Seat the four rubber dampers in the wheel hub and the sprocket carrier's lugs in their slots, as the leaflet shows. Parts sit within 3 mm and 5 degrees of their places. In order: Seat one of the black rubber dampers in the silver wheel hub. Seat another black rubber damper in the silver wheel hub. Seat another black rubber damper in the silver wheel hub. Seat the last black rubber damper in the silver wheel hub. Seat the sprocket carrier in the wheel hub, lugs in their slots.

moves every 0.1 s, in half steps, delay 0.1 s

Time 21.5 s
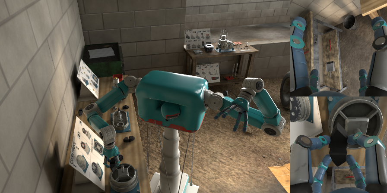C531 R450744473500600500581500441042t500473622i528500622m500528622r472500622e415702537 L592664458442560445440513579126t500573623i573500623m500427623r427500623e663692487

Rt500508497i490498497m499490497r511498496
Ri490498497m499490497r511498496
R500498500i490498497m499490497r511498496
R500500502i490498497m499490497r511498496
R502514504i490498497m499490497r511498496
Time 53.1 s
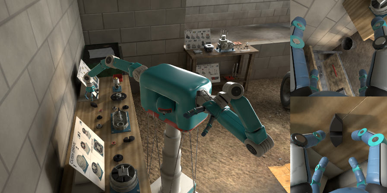C531 R374768685500600500402500479063t500462623i538500623m500538623r462500624e432673667 L550654444426560470473513595126t500573623i573500623m500427623r427500623e625683444

hold
hold
hold
hold
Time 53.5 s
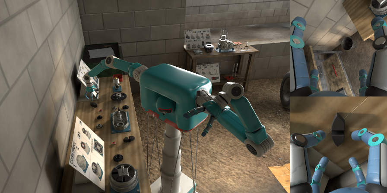C531 R374768686500600500402500479063t500462623i538500623m500538623r462500624e432674667 L550654444426560470473513595126t500573623i573500623m500427623r427500623e625683444

R500498500
R498500500
hold
R500498500
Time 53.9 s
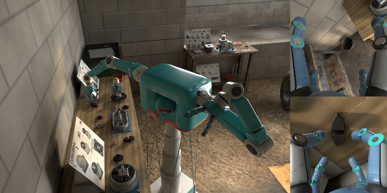C531 R373768686500600500402500479063t500462623i538500623m500538623r462500624e432674667 L550654444426560470473513595126t500573623i573500623m500427623r427500623e625683444

hold
hold
R506526498498498500500
R510554496
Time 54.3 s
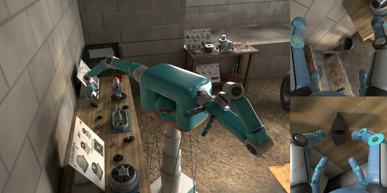C531 R374768686500600500402500479063t500462623i538500623m500538623r462500624e432674667 L550654444426560470473513595126t500573623i573500623m500427623r427500623e625683444

R510560498
R506550500t500501500i499500500m500499500r502500500
R502538500t500505499i493500499m500493499r507500498
R500524500t500501500i499500500m500499500r501500500
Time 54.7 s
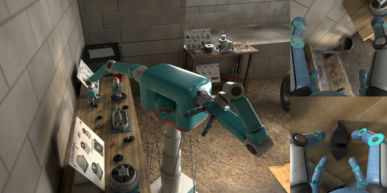C531 R375782685500600499402500478060t500463623i536500623m500537623r465500623e432686666 L550654444426560470473513595126t500573623i573500623m500427623r427500623e625683444

R502512500m500499500r499500500
Rt500499500m500502500
Ri501500500m500501500
Rt500504500i496500500m500496500r504500500
